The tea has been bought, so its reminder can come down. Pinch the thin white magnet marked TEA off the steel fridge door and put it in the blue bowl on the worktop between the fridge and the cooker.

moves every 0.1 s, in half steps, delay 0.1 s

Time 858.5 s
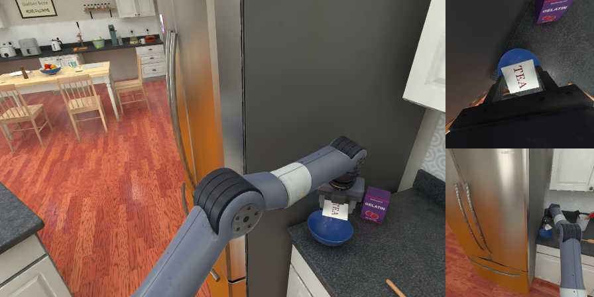C530 R572647398513596523591498459066e494579335

R498544508494508507500
R498526501
R498510499499502502500
R498500499
hold
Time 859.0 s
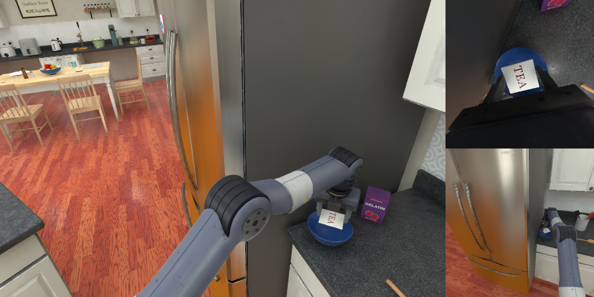C530 R572657400509598519589500455066e498586339

hold
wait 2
R496496501
hold
hold
R499498498
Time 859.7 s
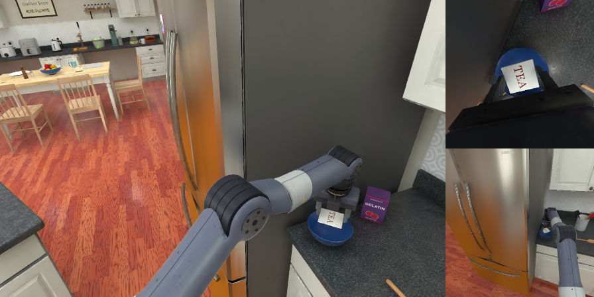C530 R571656400509598519589500455066e498586340

hold
R499500498
R499510498
R497524497
R497538497
R497546497
R497548497
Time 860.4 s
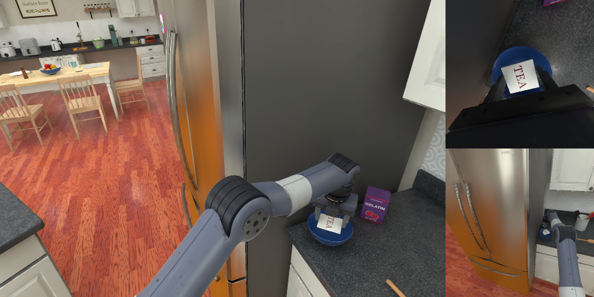C530 R571663400509598519589500455066e498587340

R499542498
R499524498
R501506498
R499502498
R498504499
R498506499
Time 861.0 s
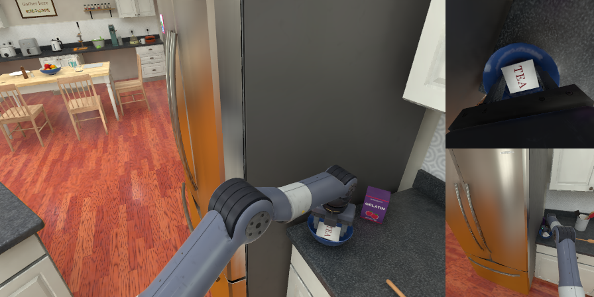C530 R571670399509598519589500455066e499589341

hold
hold
R498504499
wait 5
R498504499500500500510
R498502499500500500505
R498500499
R499496498
R499484498
